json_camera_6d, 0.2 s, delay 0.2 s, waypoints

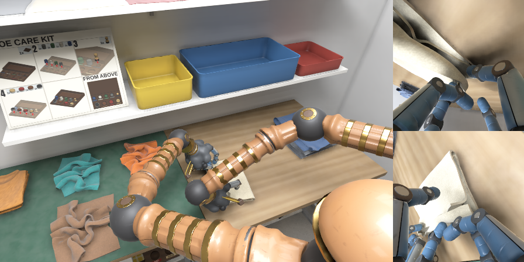R 115 267 1060, 40 25 88, -80 56 20, 72, tips 0 -60 179, -21 0 142, 0 32 179, -48 0 179. L 69 153 1196, 48 43 76, -80 56 20, 29, tips 0 34 178, -21 0 142, 0 -15 179, -72 0 179. Base. Camera 920, 1 -77 -64
{"right": {"position": [0.115, 0.267, 1.060], "rotation": [0.448, 0.788, -0.423, -0.801, 0.564, 0.203], "gripper": 0.072, "thumb": [0.000, -0.060, 0.179], "index": [-0.021, 0.000, 0.142], "middle": [0.000, 0.032, 0.179], "ring": [-0.048, 0.000, 0.179]}, "left": {"position": [0.069, 0.153, 1.196], "rotation": [0.345, 0.709, -0.615, -0.804, 0.561, 0.197], "gripper": 0.029, "thumb": [0.000, 0.034, 0.178], "index": [-0.021, 0.000, 0.142], "middle": [0.000, -0.015, 0.179], "ring": [-0.072, 0.000, 0.179]}, "base": [0.000, 0.000, 0.000]}

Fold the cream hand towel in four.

{"right": {"position": [0.117, 0.266, 1.062], "rotation": [0.374, 0.832, -0.410, -0.897, 0.437, 0.067], "gripper": 0.072, "thumb": [0.000, -0.060, 0.179], "index": [-0.020, 0.000, 0.142], "middle": [0.000, 0.032, 0.179], "ring": [-0.047, 0.000, 0.179]}, "left": {"position": [0.069, 0.155, 1.197], "rotation": [0.318, 0.726, -0.610, -0.881, 0.464, 0.094], "gripper": 0.030, "thumb": [0.000, 0.035, 0.178], "index": [-0.021, 0.000, 0.142], "middle": [0.000, -0.014, 0.179], "ring": [-0.072, 0.000, 0.179]}, "base": [0.000, 0.000, 0.000]}
